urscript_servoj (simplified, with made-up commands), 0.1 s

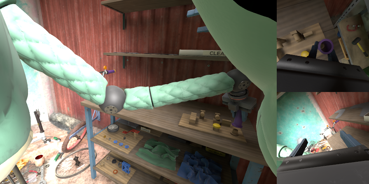R joints 37 19 -14 111 -80 73 -17, 740 -56 1305, 3 100 -7, 94 -5 -33, 110. L joints 44 -7 -50 72 14 -79 30, 882 -268 910, 47 -18 -87, -36 -93 0, 30. Torso joints 812. Base. Camera 153 -271 1183, 72 63 -29, 66 -75 3
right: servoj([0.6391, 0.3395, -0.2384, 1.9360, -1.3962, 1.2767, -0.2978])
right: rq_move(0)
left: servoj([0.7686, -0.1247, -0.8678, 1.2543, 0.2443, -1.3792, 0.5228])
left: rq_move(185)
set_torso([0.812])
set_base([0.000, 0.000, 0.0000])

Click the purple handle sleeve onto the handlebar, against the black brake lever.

left: servoj([0.7663, -0.1210, -0.8673, 1.2628, 0.2445, -1.3830, 0.5230])
left: rq_move(255)
set_base([0.000, 0.000, -0.0002])
